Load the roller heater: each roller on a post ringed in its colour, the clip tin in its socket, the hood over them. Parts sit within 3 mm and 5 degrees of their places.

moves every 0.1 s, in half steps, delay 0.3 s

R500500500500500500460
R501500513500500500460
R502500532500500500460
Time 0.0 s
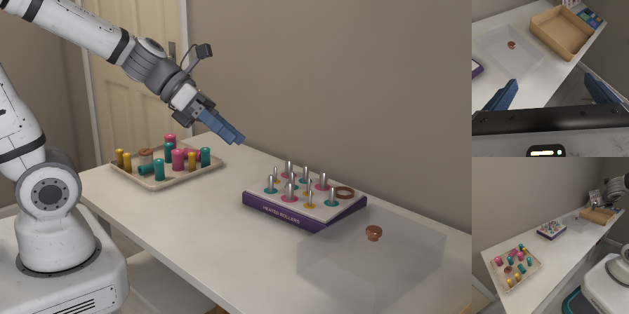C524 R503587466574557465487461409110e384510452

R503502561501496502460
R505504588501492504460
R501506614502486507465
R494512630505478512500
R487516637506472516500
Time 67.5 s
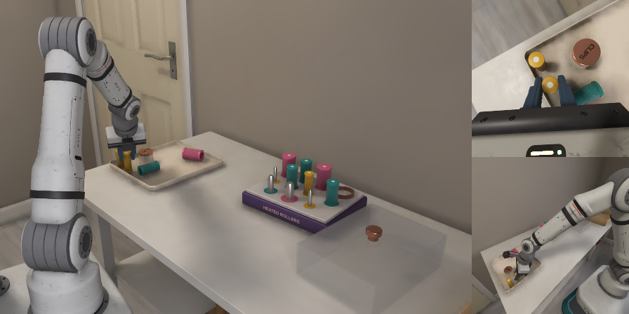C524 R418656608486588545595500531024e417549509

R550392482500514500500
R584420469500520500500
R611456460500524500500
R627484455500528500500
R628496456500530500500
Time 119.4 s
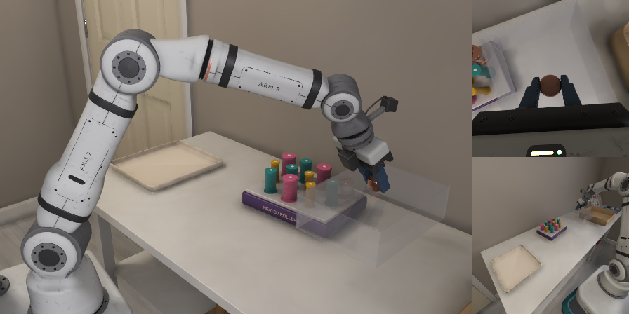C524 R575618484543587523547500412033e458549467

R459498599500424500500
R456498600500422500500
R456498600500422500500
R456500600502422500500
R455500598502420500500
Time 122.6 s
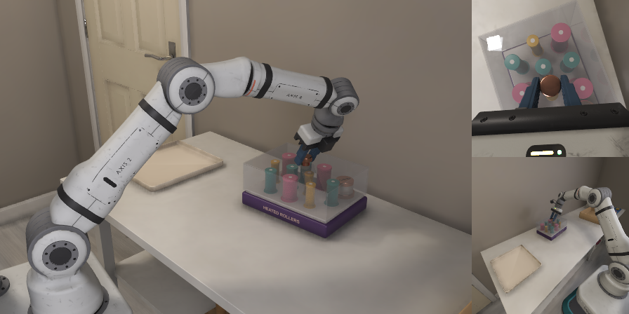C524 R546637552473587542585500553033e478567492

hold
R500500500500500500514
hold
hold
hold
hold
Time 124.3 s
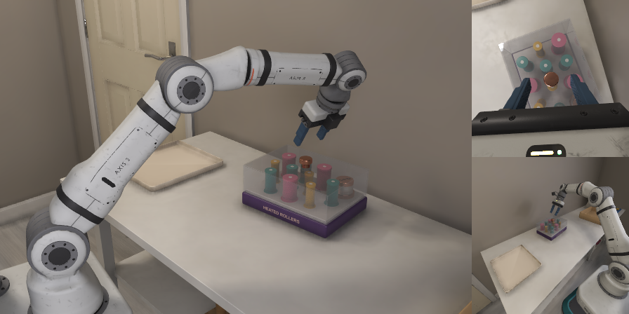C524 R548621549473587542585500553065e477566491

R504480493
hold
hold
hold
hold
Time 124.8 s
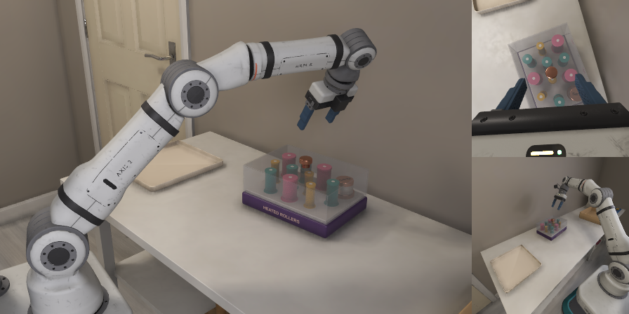C524 R551608544473587542585500553080e479568489

hold
hold
hold
hold
hold
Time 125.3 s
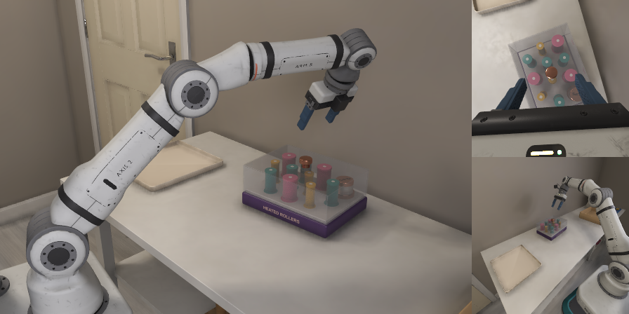C524 R551608545473587542585500553080e480568489

hold
hold
hold
hold
hold
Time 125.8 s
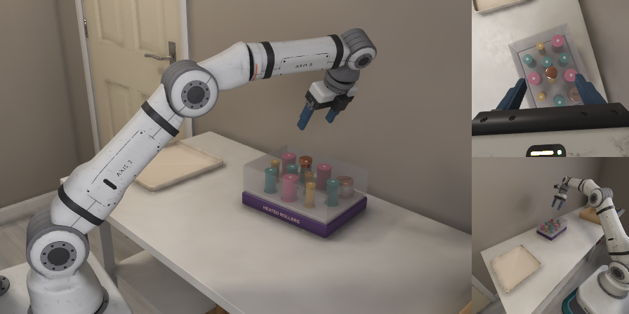C524 R551608545473587542585500553080e480568489

done
